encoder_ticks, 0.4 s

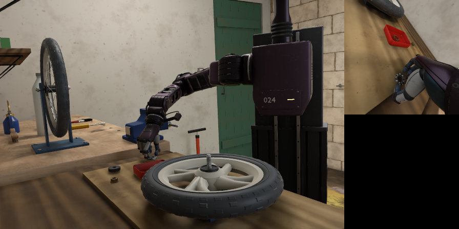R joints 101 127 -120 132 66 -42 9, 260 -397 15, 0 0 -100, 100 5 0, 24, tips 14 14 91, 14 65 92, 5 37 62, -8 34 55, -18 33 50. Torso joints 636. Base. Camera 1036 119 278, -87 -48 -12, -48 88 -6
3192,3496,688,3552,2795,1569,2145,24,14,14,91,14,65,92,5,37,62,-8,34,55,-18,33,50,636,0,0,2048

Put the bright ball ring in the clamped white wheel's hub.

3192,3496,688,3552,2795,1569,2145,14,14,20,91,14,56,91,5,37,62,-8,34,55,-17,33,50,636,0,0,2048
